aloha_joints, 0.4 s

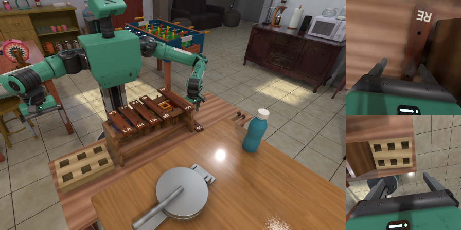R joints 79 74 -59 112 -85 110 -147, 488 -431 280, 0 0 -100, 9 -100 0, 110. L joints 50 62 -59 116 71 -93 47, 494 329 50, 0 0 -100, -2 -100 0, 91. Torso joints 552. Base. Camera 1243 -332 800, -65 44 -62, 55 83 2
[0.868, 1.079, -1.029, 2.025, 1.246, -1.619, 0.829, 0.83, 1.384, 1.284, -1.025, 1.947, -1.482, 1.923, -2.565, 1.00, 0.552, 0.000, 0.000, 0.000]

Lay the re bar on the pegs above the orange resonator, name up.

[0.852, 1.048, -1.047, 2.010, 1.214, -1.604, 0.829, 0.83, 1.384, 1.284, -1.025, 1.947, -1.482, 1.924, -2.565, 1.00, 0.552, 0.000, 0.000, 0.000]
